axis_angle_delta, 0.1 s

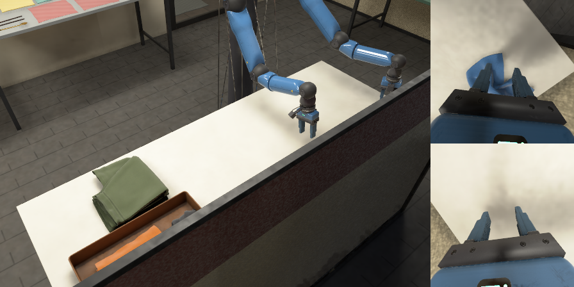R 651 -178 78, 20 2 -98, -97 -10 -20, 55. L 680 367 64, 7 2 -100, 86 51 8, 46. Base. Camera 1501 -1245 1246, -61 39 -69, 54 84 0

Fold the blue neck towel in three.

right position: 0.0 0.0 0.0
left position: -0.4 0.0 -0.2; rotation: -0.16 0.33 0.93 8.1
base: 0.0 0.0 0.0
